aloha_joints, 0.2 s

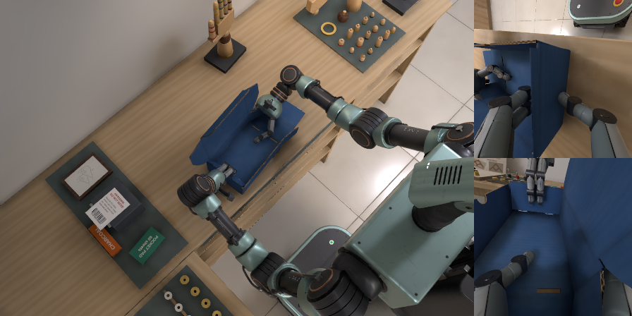R joints 38 2 43 66 -89 -21, 592 -43 21, -2 90 -43, 98 11 18, 58, tips 0 -37 145, 12 40 146, -12 38 147. L joints 20 4 92 39 -104 -72, 526 130 38, 7 -56 -83, -10 82 -56, 21, tips 0 16 143, 12 -22 146, -12 -22 146. Torso joints 682. Base. Camera 158 432 1402, 27 -26 -93, -71 -71 -1
[0.345, 0.067, 1.605, 0.680, -1.812, -1.249, 0.17, 0.000, 0.016, 0.143, 0.012, -0.022, 0.146, -0.012, -0.022, 0.146, 0.667, 0.030, 0.749, 1.152, -1.547, -0.361, 0.46, 0.000, -0.037, 0.145, 0.012, 0.040, 0.146, -0.012, 0.038, 0.147, 0.682, 0.000, 0.000, 0.000]

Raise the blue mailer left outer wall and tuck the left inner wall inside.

[0.349, 0.066, 1.584, 0.675, -1.802, -1.259, 0.03, 0.000, 0.008, 0.141, 0.012, -0.008, 0.142, -0.012, -0.009, 0.142, 0.667, 0.029, 0.701, 1.150, -1.524, -0.412, 0.48, 0.000, -0.040, 0.145, 0.012, 0.038, 0.146, -0.012, 0.038, 0.147, 0.681, 0.000, 0.000, 0.000]
